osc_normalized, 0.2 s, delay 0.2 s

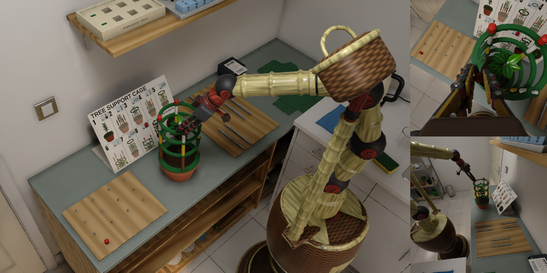R 444 414 388, 37 35 -86, 68 -73 0, 17. Camera -411 935 1463, 54 -39 -75, -53 -85 6

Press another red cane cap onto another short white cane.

[0.000, 0.000, 0.000, 0.000, 0.000, 0.000, 0.52]
